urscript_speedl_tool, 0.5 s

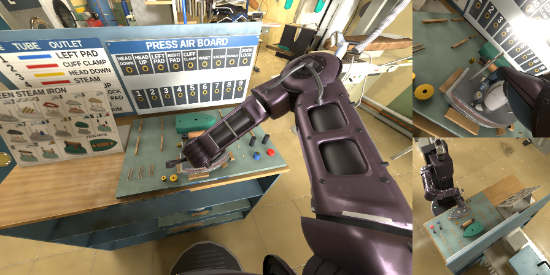R -50 447 297, -1 100 0, -18 0 98, 14, tips 12 21 104, 12 60 105, 5 36 60, -8 33 52, -18 33 47. Base. Head -6 47. Camera 519, 0 73 68, 100 0 0

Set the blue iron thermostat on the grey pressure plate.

speedl(in_tool([0.000, 0.002, -0.039, 0.00, 0.00, 0.00]), a=5)
rq_move(212)
set_thumb([0.000, 0.003, 0.000])
set_index([0.000, 0.000, 0.000])
set_middle([0.000, 0.001, 0.002])
set_ring([0.000, 0.000, 0.004])
set_little([0.001, 0.000, 0.005])
set_base([0.000, 0.000, 0.000])
set_head([0.00, 0.00])
